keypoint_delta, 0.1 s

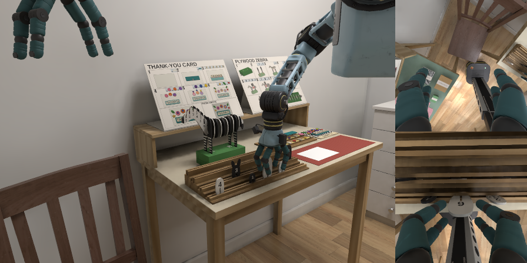R 232 369 859, 0 100 -1, 85 0 52, 51, tips 19 -33 131, 19 34 131, -19 33 131, -19 -33 131. L -205 -20 457, 0 100 0, 45 0 89, 112, tips 19 66 131, 19 -66 131, -19 -66 131, -19 66 131. Base. Camera 427, -1 26 96, 100 4 0

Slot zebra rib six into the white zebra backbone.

R500500500508500505493500496t500506501i500494500m500500499r500500500 L500500500 B500500500
